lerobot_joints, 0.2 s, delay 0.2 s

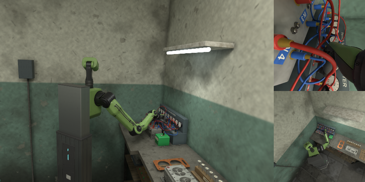R joints 24 32 86 -53 -32, 636 -489 917, 27 -78 -57, 96 29 6, 0, tips 13 38 105, 18 60 109, 7 45 62, -10 43 56. Torso joints 666. Base. Camera -1016 -1001 1513, 87 46 -16, 48 -88 5
{"j1.pos": 24.1, "j2.pos": 32.1, "j3.pos": 85.8, "j4.pos": -52.8, "j5.pos": -32.2, "grip.pos": 0, "thumb_x.pos": 13.0, "thumb_y.pos": 37.8, "thumb_z.pos": 105.0, "index_x.pos": 17.9, "index_y.pos": 60.0, "index_z.pos": 109.3, "middle_x.pos": 6.6, "middle_y.pos": 45.1, "middle_z.pos": 62.5, "ring_x.pos": -10.0, "ring_y.pos": 42.8, "ring_z.pos": 55.9, "t1.pos": 666.0, "forward.pos": 0.0, "left.pos": 0.0, "turn_left.pos": 0.0}

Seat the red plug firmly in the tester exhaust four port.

{"j1.pos": 26.3, "j2.pos": 31.5, "j3.pos": 85.2, "j4.pos": -56.7, "j5.pos": -35.4, "grip.pos": 0, "thumb_x.pos": 22.0, "thumb_y.pos": 63.1, "thumb_z.pos": 86.1, "index_x.pos": 25.1, "index_y.pos": 30.6, "index_z.pos": 86.0, "middle_x.pos": 6.6, "middle_y.pos": 44.9, "middle_z.pos": 62.9, "ring_x.pos": -9.9, "ring_y.pos": 42.8, "ring_z.pos": 55.9, "t1.pos": 666.2, "forward.pos": 0.0, "left.pos": 0.0, "turn_left.pos": 0.0}
